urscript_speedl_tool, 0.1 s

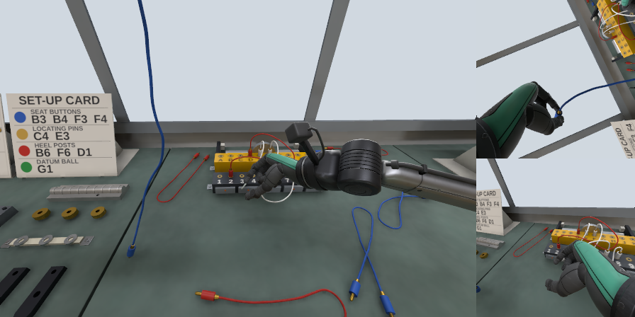R 28 284 289, -67 74 -3, -5 0 100, 22, tips 15 21 125, 15 72 126, 6 44 74, -9 41 66, -21 39 59. L -127 -95 269, -63 34 69, -74 1 -68, 4, tips 15 -32 124, 16 -56 126, 7 -45 63, -10 -43 56, -22 -42 51. Base. Camera 431, 1 58 82, 100 -1 0

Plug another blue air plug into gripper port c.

speedl(in_tool([0.000, 0.000, 0.000, 0.00, 0.00, 0.00]), a=5) # right
rq_move(198) # right
set_thumb([0.000, 0.000, 0.000]) # right
set_index([0.000, 0.000, 0.000]) # right
set_middle([0.000, 0.000, 0.000]) # right
set_ring([0.000, 0.000, 0.000]) # right
set_little([0.000, 0.000, 0.000]) # right
speedl(in_tool([0.000, 0.000, 0.000, 0.00, 0.00, 0.00]), a=5) # left
rq_move(255) # left
set_thumb([0.000, 0.000, 0.000]) # left
set_index([0.000, 0.000, 0.000]) # left
set_middle([0.000, 0.000, 0.000]) # left
set_ring([0.000, 0.000, 0.000]) # left
set_little([0.000, 0.000, 0.000]) # left
set_base([0.000, 0.000, 0.00])
